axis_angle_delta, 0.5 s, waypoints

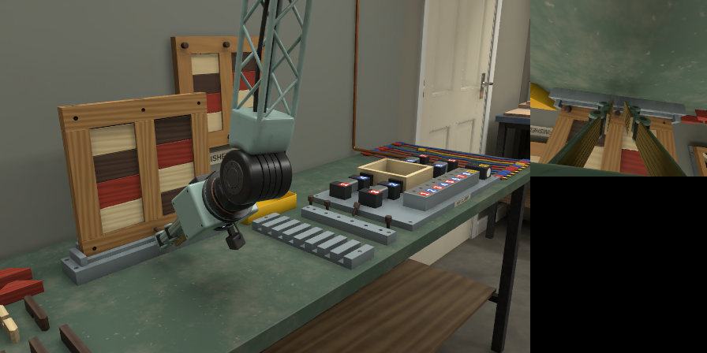R 856 366 32, 82 -1 -57, 1 100 0, 25. Base. Camera 87 803 412, 71 -65 -28, -69 -73 -3

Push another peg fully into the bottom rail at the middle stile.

position: 0.0 0.0 0.0; rotation: -0.39 0.92 0.00 1.1; gripper: 0.8
base: 0.0 0.0 0.0
